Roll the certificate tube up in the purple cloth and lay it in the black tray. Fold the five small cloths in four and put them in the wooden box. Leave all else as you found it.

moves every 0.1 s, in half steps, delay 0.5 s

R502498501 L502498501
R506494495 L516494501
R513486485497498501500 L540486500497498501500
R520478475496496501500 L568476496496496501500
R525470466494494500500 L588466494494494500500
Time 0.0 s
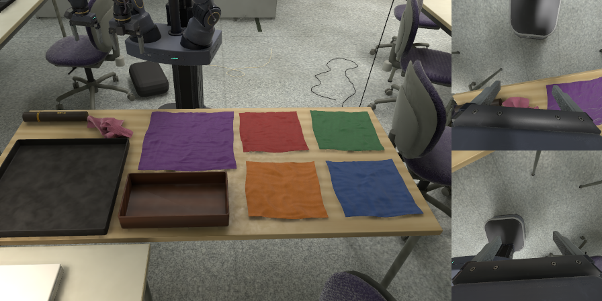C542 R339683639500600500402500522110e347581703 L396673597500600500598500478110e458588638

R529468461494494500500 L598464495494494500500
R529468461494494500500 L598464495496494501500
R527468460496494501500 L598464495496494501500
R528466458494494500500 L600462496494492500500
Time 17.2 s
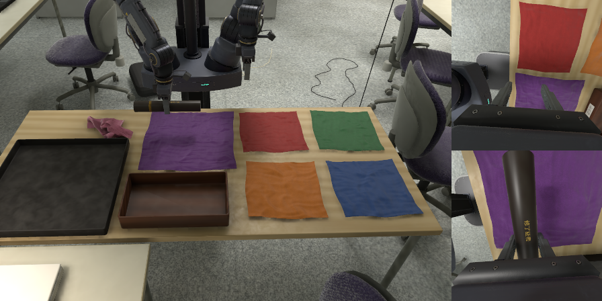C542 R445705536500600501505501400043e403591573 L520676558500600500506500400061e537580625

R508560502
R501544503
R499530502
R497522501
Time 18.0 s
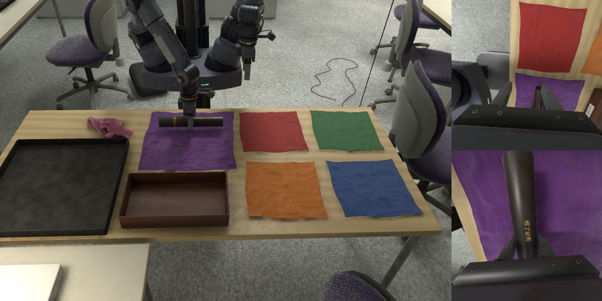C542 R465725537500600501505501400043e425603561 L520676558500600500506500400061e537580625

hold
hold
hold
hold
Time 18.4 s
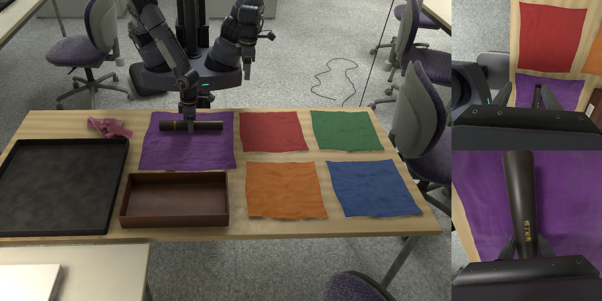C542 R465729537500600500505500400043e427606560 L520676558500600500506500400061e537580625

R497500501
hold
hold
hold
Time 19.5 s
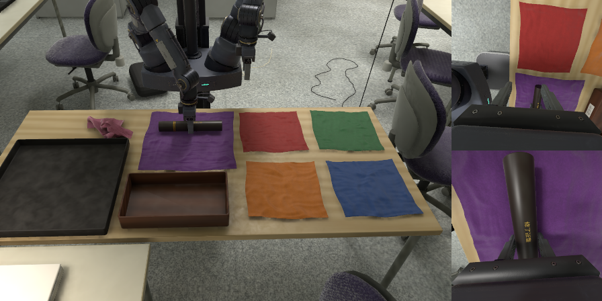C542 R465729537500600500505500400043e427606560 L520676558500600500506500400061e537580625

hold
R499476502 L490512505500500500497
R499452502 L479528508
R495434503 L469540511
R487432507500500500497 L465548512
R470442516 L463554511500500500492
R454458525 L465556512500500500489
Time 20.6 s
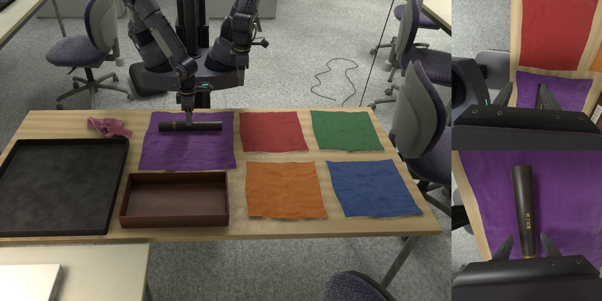C542 R463716538500600500505500400058e421599565 L514686560500600500506500400052e535580620

R424502543 L477562505
R430510543500500500497 L477560505499500502497
R441526542 L479560506
R449538543 L479560506
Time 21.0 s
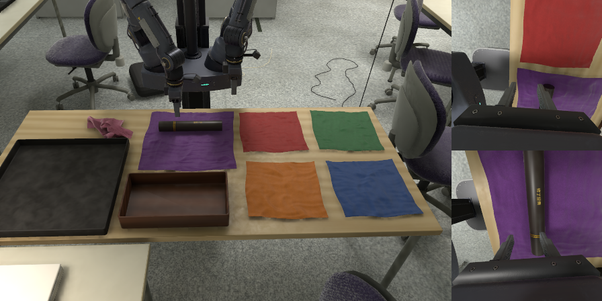C542 R450712545500600500505500400048e411592572 L507699562500600500506500400044e530580609

R464540535 L482548503
R478532524 L489532503
R491516514 L495516503
hold
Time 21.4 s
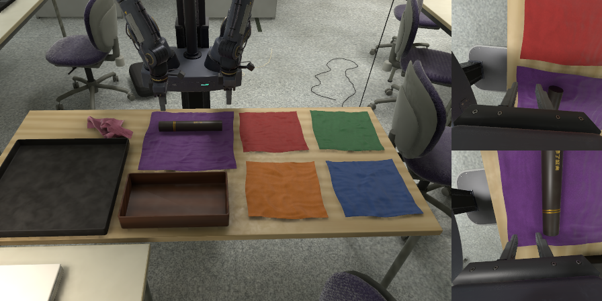C542 R436713552501600500505500400038e401588578 L503710562500600500506500400037e522583595

R499500502
hold
hold
hold
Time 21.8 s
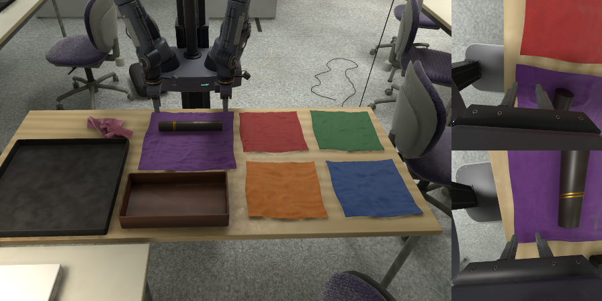C542 R427721560501600500505500400038e402590576 L499721563500600500506500400037e514588584

hold
L502498501
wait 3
R498520506 L503520505
R496540511 L504540508
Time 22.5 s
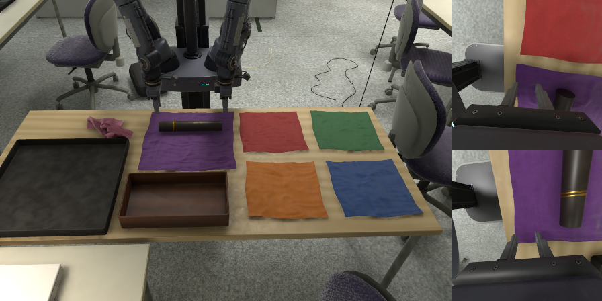C542 R427721560501600500505500400038e403590575 L499721563499600500506500400037e514588583

R497542510 L504544508
R499530504 L501532504
R499520502 L499520504
R500512500 L499512502
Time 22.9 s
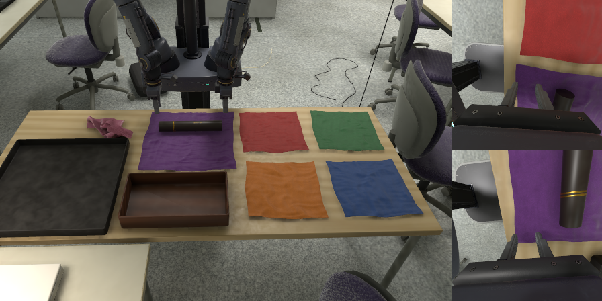C542 R427721560501600500505500400038e403590575 L500721563499600500506500400037e514588584

R500506500 L500506500
R500506500500500500497 L500506500500500500497
R500508500500500500496 L500506500500500500496
R500506500500500500508 L500506500500500500509
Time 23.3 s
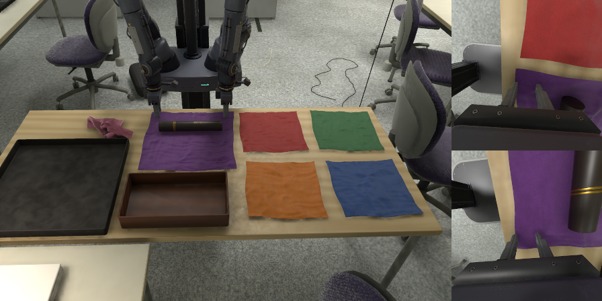C542 R426729561501600500505500400038e411594569 L500728564499600500506500400037e509594576

hold
hold
hold
hold
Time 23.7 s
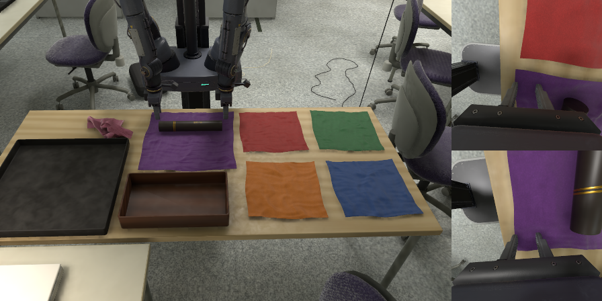C542 R426731561501600500505500400038e413595568 L500731564499600500506500400037e508595574

hold
hold
hold
R500498500 L500500500
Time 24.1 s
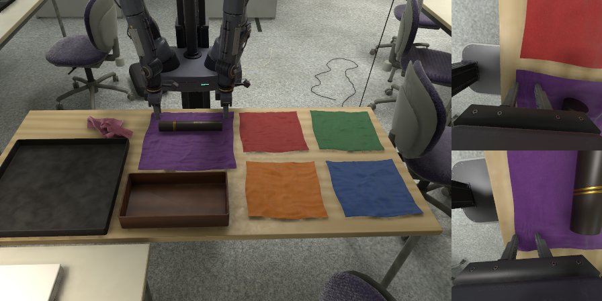C542 R426731561500600500505500400035e412595568 L500731564500600500506500400036e508595574

hold
R499498502 L500500500
hold
L499500502
R500500500
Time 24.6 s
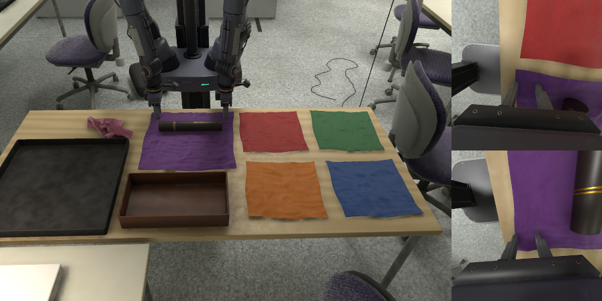C542 R426731561500600500505500400035e412595568 L500730564500600500506500400036e508595574

R500498500500500500493 L499498502500500500493
R499496502 L500496500
R499494502500500500490 L500494500500500500490
R500494500500500500490 L501496498
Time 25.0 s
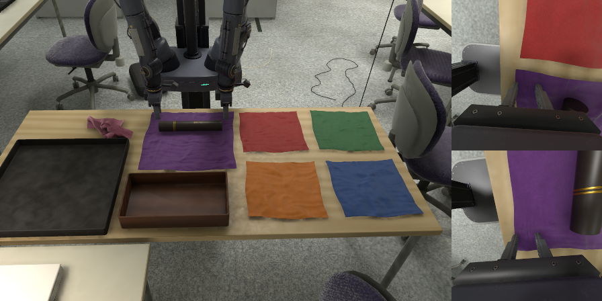C542 R426731561500600500505500400036e412595568 L500731564500600500506500400036e508595574

R501498496500500500489 L501498496500500500485
R500500494 L499498496
R500500494498500499483 L499498496500500500494
R500498494 L499500496
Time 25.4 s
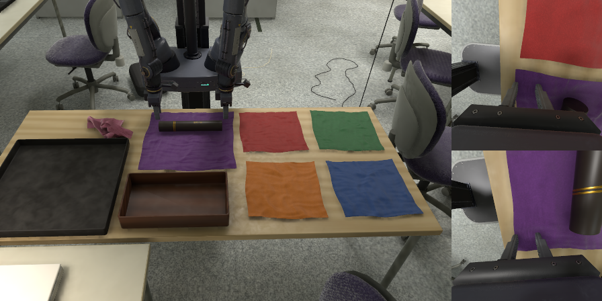C542 R426730561500600500505500400036e412595568 L500730564500600500506500400036e508595575

R502498494500500500488 L502500494500500500493
R502500494 L502500494
R499500496 L500500494
R499500496 L499500496
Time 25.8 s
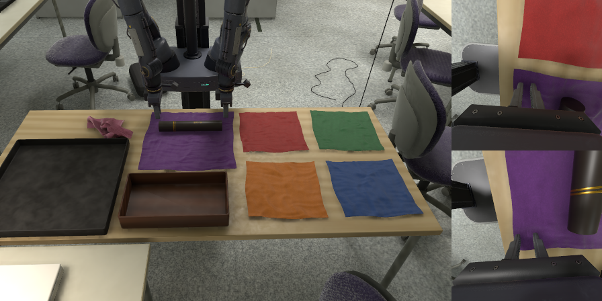C542 R427730560500600501505501400026e410595568 L500730563500600500506500400014e509594575

R499498496 L501498496
hold
L500500500
R502500501
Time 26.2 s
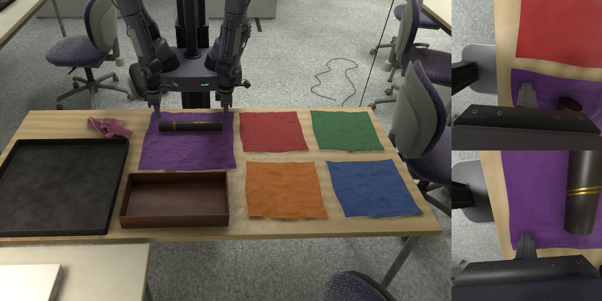C542 R427730558501600500505500400000e410595568 L500730561500600501506501400000e510595575

hold
R501500503500500500525 L499498504498500499525
R500498508 L500496508
R500496515500500500538 L500496515500500500538
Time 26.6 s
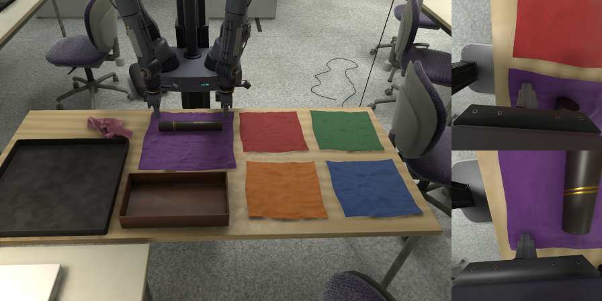C542 R427730557500600500505500400000e409596568 L500730560500600501506501400000e511595574

R501496517 L499496516
R501498517 L499498516
R499500510 L499500510
R499502504 L499502504
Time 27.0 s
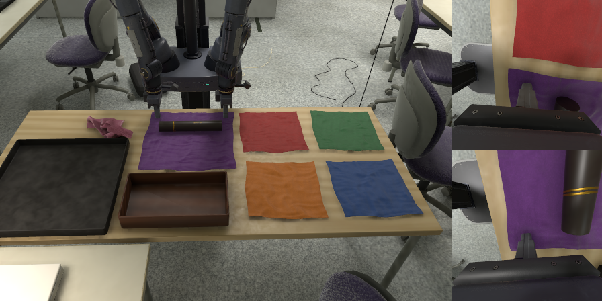C542 R427730557500600500505500400000e409596567 L500730560500600500506500400000e510595574

R499504502 L500504500
R501506503 L499506502
R501506503 L501506503
R499504502 L501504503
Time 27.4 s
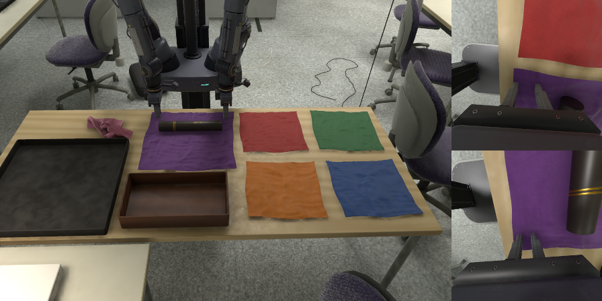C542 R427729560500600500505500400017e410595569 L500729563500600500506500400034e509594576

hold
hold
R499502502500500500492 L500502500500500500492
hold
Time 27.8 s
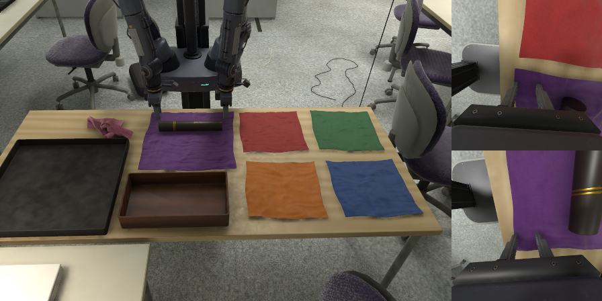C542 R427730560500600501505501400038e412595568 L500730563500600500506500400038e508595575

hold
hold
L499502502
hold
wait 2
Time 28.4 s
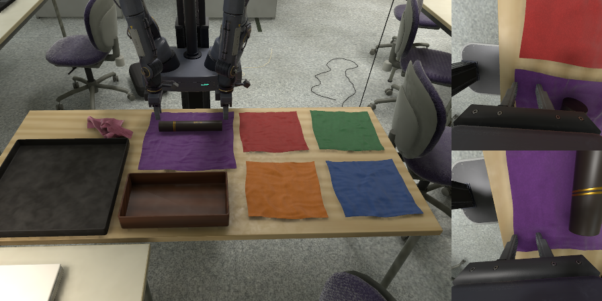C542 R427731560501600500505500400038e412595568 L500731564500600500506500400038e508595574

R500502500500500500492 L500502500500500500492
R501502498 L501502498
R499502496500500500492 L500502494500500500490
R500502494 L500502494
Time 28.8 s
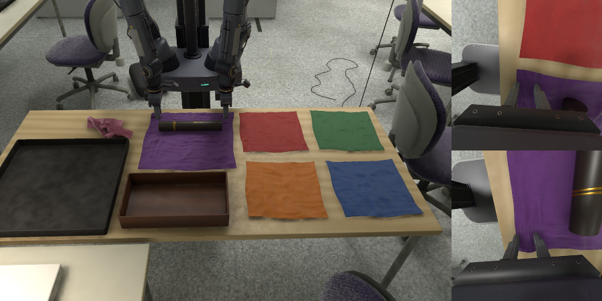C542 R427731560501600500505500400030e412595568 L500731564500600500506500400030e508595574

R500502492500500500494 L500502494
R500502492 L502502494500500500490
R500502494500500500495 L500502492500500500490
R500504494 L500502494500500500494
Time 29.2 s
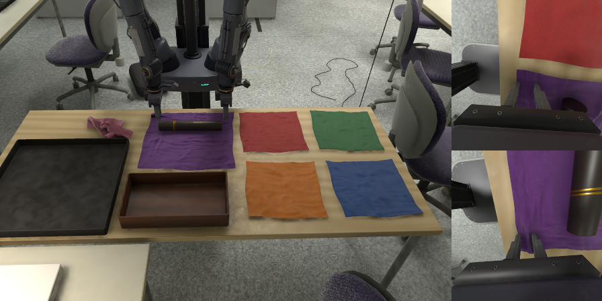C542 R427731560500600500505500400022e412595568 L500731563500600500506500400030e508595574

R500502494 L500502494497500501495
R500502492 L502502494
R500502494 L502502494500500500500
hold
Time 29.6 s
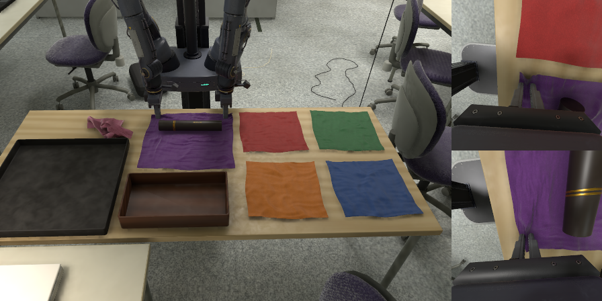C542 R427731559500600501505501400008e410596567 L500731562500600501506501400013e509595574

hold
L500500500
R500500500
hold
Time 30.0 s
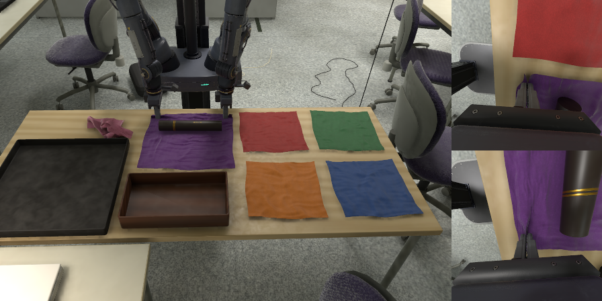C542 R427731557500600501505501400002e409596567 L500731560499600500506500400002e510595574

L501500503
hold
hold
hold
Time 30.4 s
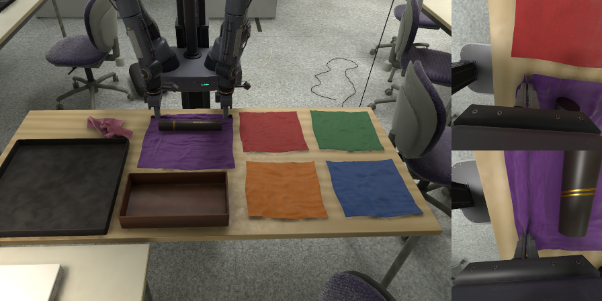C542 R427731557500600501505501400002e409596567 L500731560499600500506500400002e510596573

hold
R499484497 L501482498
R500466492 L500466494
R500456485504500501500 L499456489504500499500
R501454484510500501500 L501454484511500499500
R501454475516500501500 L501454475516500501500
R501458471521500500500 L503460471520500502500
